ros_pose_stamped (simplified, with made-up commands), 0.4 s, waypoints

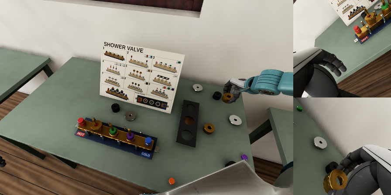R 397 -535 112, 1 -1 -100, 92 -39 1, 41, tips 15 19 124, 24 74 125, 7 75 125. L 341 390 154, 0 0 -100, -90 44 0, 56, tips 15 -11 124, 24 -82 126, 6 -83 125. Base. Head -19 50. Camera 111 -25 622, 61 -20 -77, -32 -95 0
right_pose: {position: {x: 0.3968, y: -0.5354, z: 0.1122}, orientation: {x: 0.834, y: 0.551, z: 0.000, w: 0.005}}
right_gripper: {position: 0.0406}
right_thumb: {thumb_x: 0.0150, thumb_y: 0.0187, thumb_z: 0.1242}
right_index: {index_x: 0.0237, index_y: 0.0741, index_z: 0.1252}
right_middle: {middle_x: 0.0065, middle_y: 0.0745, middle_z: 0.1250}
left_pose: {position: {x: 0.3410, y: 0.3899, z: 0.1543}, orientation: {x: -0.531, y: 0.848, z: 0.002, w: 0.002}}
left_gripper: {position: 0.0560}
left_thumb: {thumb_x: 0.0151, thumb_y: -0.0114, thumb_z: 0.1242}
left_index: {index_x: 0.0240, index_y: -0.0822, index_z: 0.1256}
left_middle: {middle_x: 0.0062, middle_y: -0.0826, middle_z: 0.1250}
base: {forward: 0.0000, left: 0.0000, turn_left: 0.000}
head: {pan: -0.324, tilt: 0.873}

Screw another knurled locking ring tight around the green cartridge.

right_pose: {position: {x: 0.4042, y: -0.3905, z: 0.1475}, orientation: {x: 0.726, y: 0.688, z: 0.002, w: 0.000}}
right_gripper: {position: 0.0271}
right_thumb: {thumb_x: 0.0161, thumb_y: 0.0372, thumb_z: 0.1203}
right_index: {index_x: 0.0226, index_y: 0.0645, index_z: 0.1233}
right_middle: {middle_x: 0.0064, middle_y: 0.0649, middle_z: 0.1222}
left_pose: {position: {x: 0.3410, y: 0.3899, z: 0.1544}, orientation: {x: -0.531, y: 0.848, z: 0.001, w: 0.002}}
left_gripper: {position: 0.0567}
left_thumb: {thumb_x: 0.0157, thumb_y: -0.0108, thumb_z: 0.1242}
left_index: {index_x: 0.0240, index_y: -0.0820, index_z: 0.1256}
left_middle: {middle_x: 0.0062, middle_y: -0.0829, middle_z: 0.1255}
